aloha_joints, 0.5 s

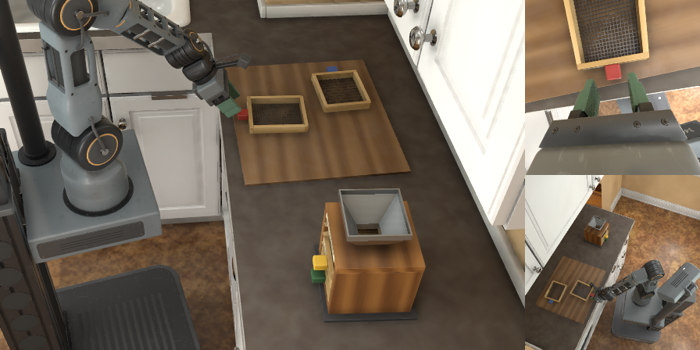R joints -25 -6 141 -53 27 85, 405 89 54, 55 -14 -82, -25 -97 -1, 46. Torso joints 458. Base. Camera 42 -1103 1043, 25 67 -70, 95 -32 3
[-0.444, -0.101, 2.462, -0.931, 0.466, 1.482, 0.49, 0.458, 0.000, 0.000, 0.000]

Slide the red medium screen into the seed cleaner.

[-0.400, -0.006, 2.443, -1.065, 0.400, 1.595, 0.49, 0.458, 0.000, 0.000, 0.000]
